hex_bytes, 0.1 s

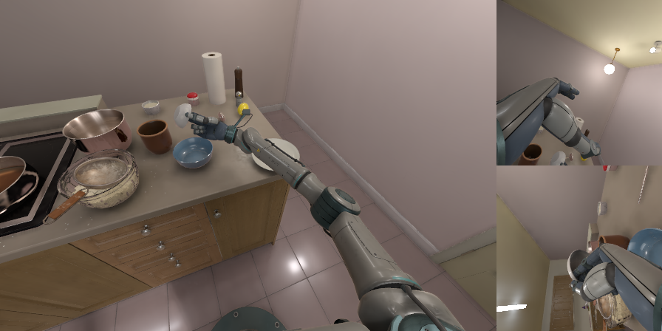R -193 313 521, -73 -60 -33, -61 36 70, 0, tips 14 39 122, 23 54 121, 6 54 122, -8 29 64, -17 31 57. L -200 -25 272, 61 23 75, 63 44 -65, 93, tips 15 10 122, 24 -103 119, 6 -105 123, -9 -31 79, -18 -33 70. Camera 533, 0 72 69, 100 0 0

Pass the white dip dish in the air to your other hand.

7DD80D7F27B3735787FFF800800800800800800800800800800800800800800800800800800800800800000800800800800800800800800800800800800800800800
